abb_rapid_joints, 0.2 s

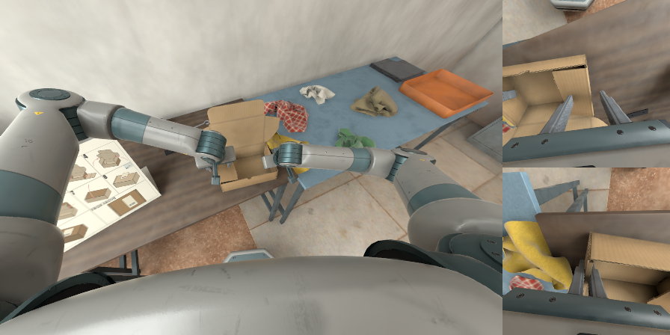R joints 51 40 -81 123 28 -82 72, 560 -141 31, 49 8 -87, -17 99 -1, 9. L joints 83 25 -109 125 -129 85 -64, 524 87 90, 37 6 -93, -17 99 0, 66. Torso joints 765. Base. Head -6 57. Camera 125 -8 677, 54 -5 -84, -10 -100 0
T_ROB_R: MoveAbsJ [51.0,39.7,-80.9,122.9,27.8,-82.4,71.8], vmax, fine, tool0;
T_ROB_R: g_MoveTo 9.1;
T_ROB_L: MoveAbsJ [83.3,25.2,-109.1,125.0,-128.7,85.3,-63.6], vmax, fine, tool0;
T_ROB_L: g_MoveTo 65.8;
Set_torso [765.3];
Set_base [0.0,0.0,0.0];
Set_head [-5.6,56.8];

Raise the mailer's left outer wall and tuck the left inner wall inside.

T_ROB_R: MoveAbsJ [51.1,39.6,-80.9,122.7,28.0,-82.4,71.7], vmax, fine, tool0;
T_ROB_R: g_MoveTo 7.1;
T_ROB_L: MoveAbsJ [82.4,24.6,-110.0,125.4,-131.6,86.1,-62.1], vmax, fine, tool0;
T_ROB_L: g_MoveTo 68.7;
Set_base [0.1,0.0,0.0];
